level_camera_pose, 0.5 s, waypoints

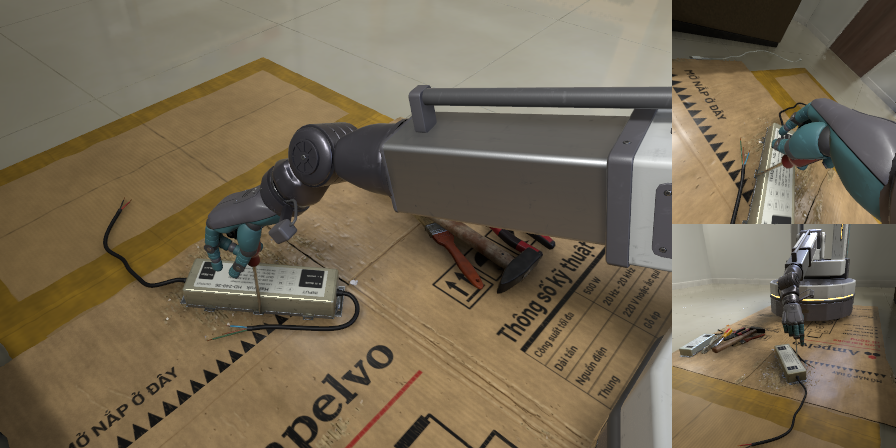R -134 537 491, -8 99 -8, -94 -5 35, 0, tips 22 51 123, 21 77 123, 5 46 100, -10 30 94, -17 31 59. Camera 655, 0 68 73, 100 0 0
R467634373492599492406495535000t500500500i500500500m500500500r500500500l500500500

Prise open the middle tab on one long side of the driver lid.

R467634375487599501438491578000t490510495m500493494r504497491
